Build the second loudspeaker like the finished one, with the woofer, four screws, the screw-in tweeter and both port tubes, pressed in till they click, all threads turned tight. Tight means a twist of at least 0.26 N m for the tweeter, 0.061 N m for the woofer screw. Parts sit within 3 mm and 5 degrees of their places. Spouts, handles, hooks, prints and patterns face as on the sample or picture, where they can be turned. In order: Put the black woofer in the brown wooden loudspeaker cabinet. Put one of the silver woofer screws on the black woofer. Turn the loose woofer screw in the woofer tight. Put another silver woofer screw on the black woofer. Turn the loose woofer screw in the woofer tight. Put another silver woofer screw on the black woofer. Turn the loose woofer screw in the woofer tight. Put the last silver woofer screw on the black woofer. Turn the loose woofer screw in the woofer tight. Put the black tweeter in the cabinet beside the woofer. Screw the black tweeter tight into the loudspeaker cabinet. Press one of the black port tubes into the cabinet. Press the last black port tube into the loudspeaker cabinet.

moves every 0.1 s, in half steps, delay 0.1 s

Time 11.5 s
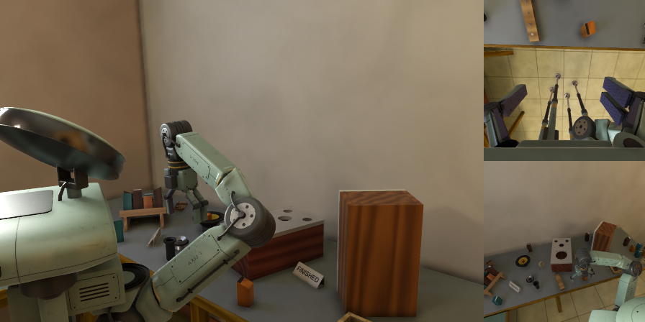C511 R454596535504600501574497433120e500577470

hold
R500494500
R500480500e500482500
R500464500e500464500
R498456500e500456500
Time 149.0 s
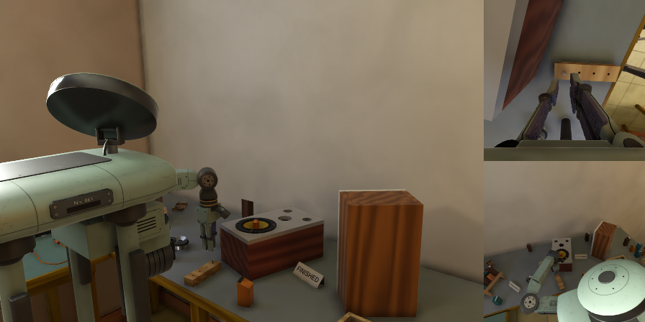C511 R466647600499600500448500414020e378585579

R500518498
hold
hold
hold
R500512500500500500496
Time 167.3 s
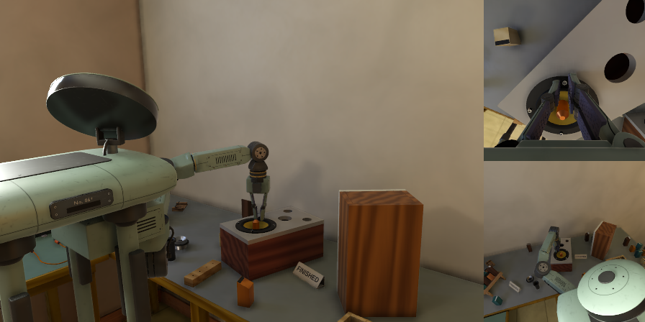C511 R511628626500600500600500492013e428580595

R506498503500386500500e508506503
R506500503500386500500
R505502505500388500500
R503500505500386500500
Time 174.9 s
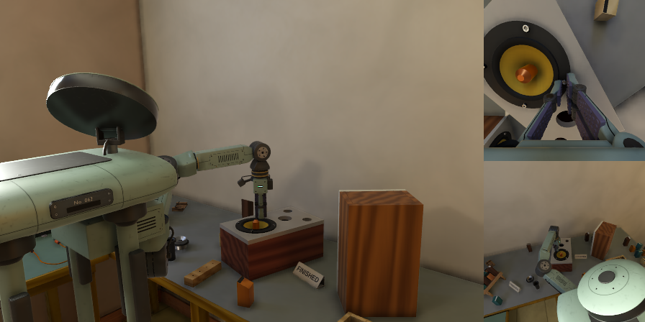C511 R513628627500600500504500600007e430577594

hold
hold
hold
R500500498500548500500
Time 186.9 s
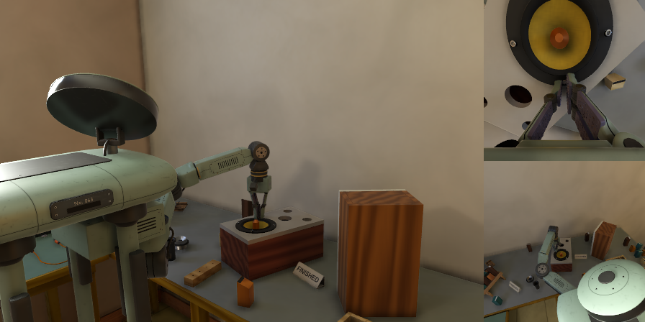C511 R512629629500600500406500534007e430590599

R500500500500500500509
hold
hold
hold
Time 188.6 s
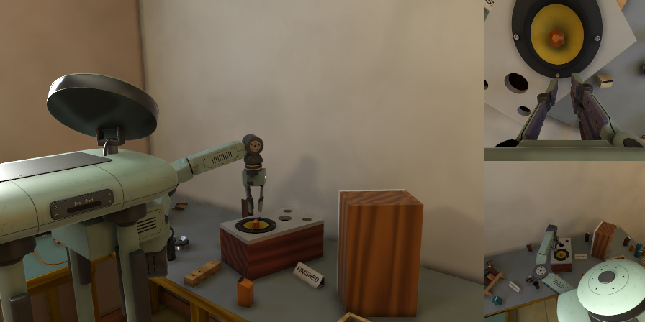C511 R507620631504600507402503518027e423585597

R408498529522432475540
R414498526521432473500
R416498526519430473500
R419500525513430472500
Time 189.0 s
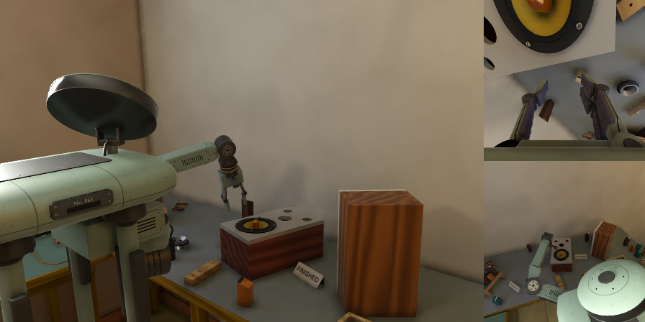C511 R487619637513595529407522471062e396584590

R421500525509430471500
R419500523505428472500
R419500523498428473500
R421500523495430473500
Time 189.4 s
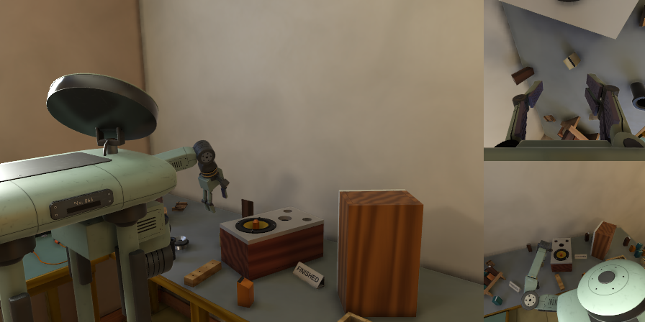C511 R469619642513589544442543431075e380585581

R419502523490428474500
R421502521486430477500
R419508521479428478500
R419516521477428480500
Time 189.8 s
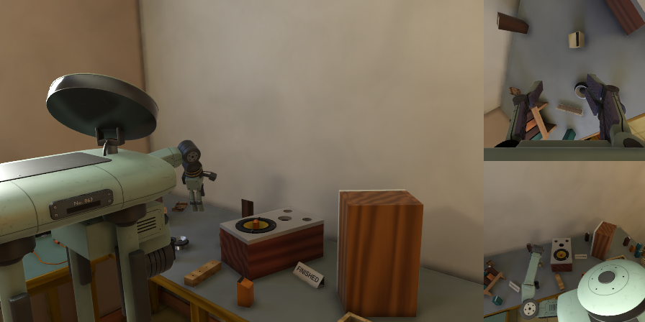C511 R451619647507590543495543410075e372586575

R426532518472430483500
R436548516470432485500
R449568512468432486500
R464586508467434490500
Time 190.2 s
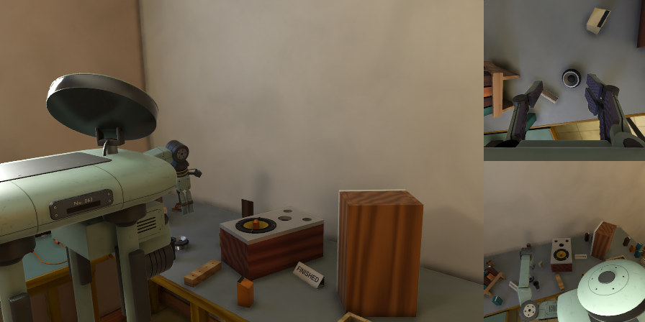C511 R435626651501597526548522415075e371588574

R483594503468440495500
R494592499474448498500
R500570498486466500500
R500544498494484499500
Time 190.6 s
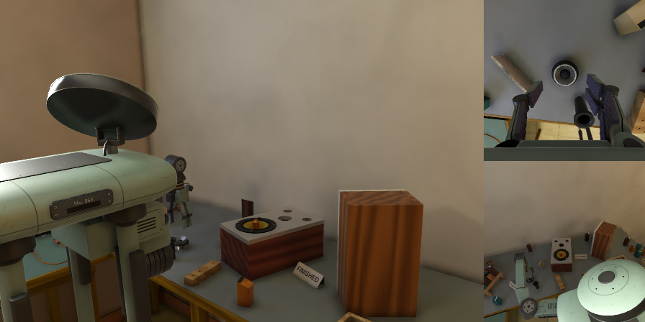C511 R430645652500600503582502443075e374595580

R500520500498494500500
hold
hold
hold
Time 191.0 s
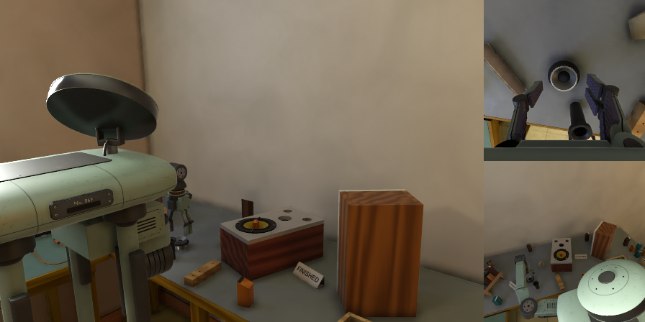C511 R430651652500600499586500450075e375598581

hold
hold
R498498502
hold
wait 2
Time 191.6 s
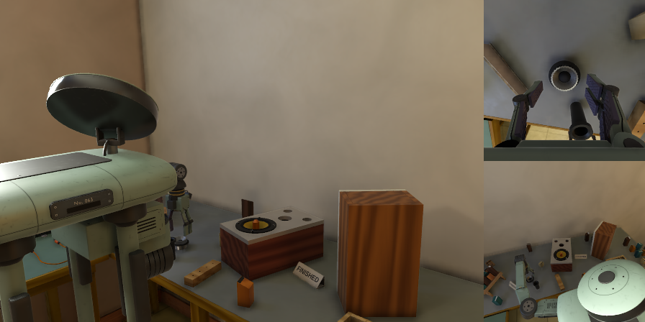C511 R430651652500600500586500449075e375598581

R502512500500500500492
R502526500
R500532500
R500528500
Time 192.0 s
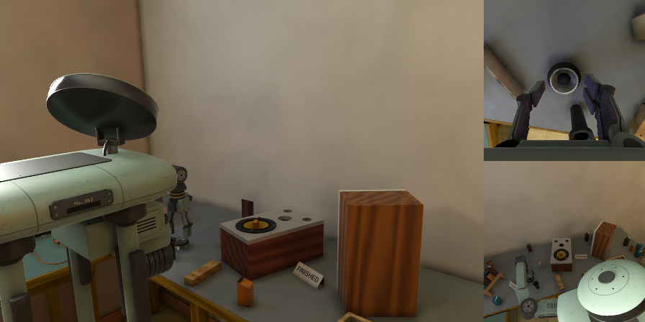C511 R430655652500600500586500449067e374599581

R500526498
R500522500
R500514500
hold
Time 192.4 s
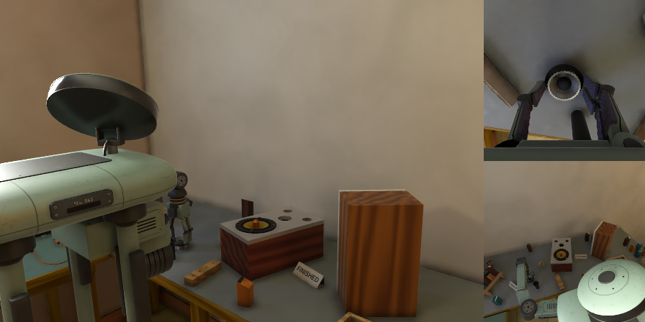C511 R430660652500600500586500449067e374602581

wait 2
R500500500500500500460
R500500500500500500460
R500500500500500500460
R500500500500500500460
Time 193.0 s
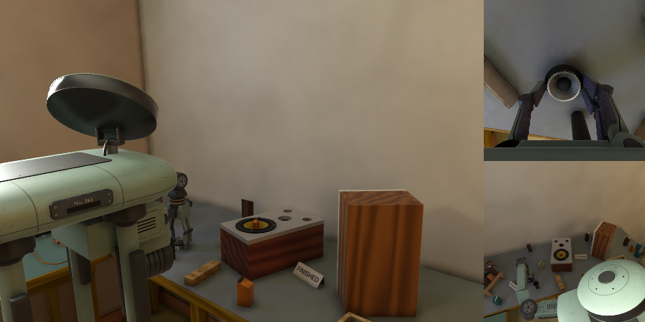C511 R430660652500600500586500449062e374602581

R500500500500500500460
R500500500500500500490
R500500500500500500490
R500500500500500500490
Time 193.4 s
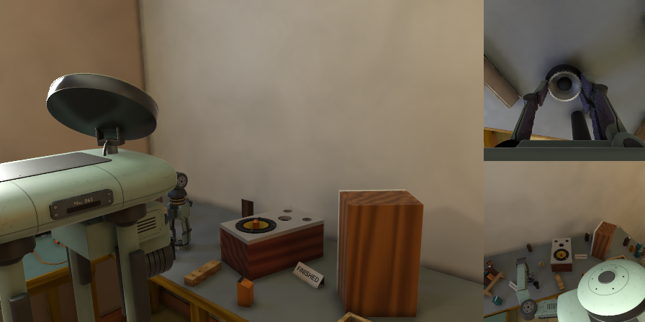C511 R430660652500600500586500449054e374602581

hold
hold
hold
hold
R500484500
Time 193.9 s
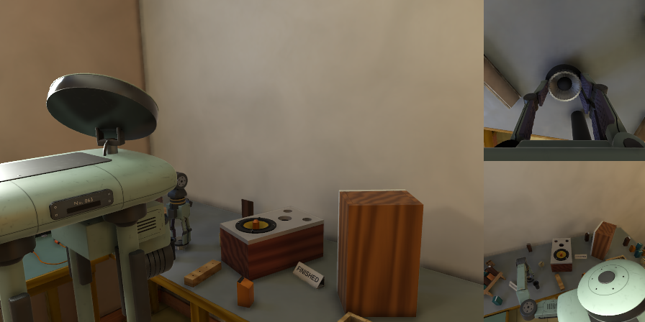C511 R430660652500600500586500449054e374602581

R500466500500498500500
R500442500502490500500
R500420500506484499500
R500402500508476499500
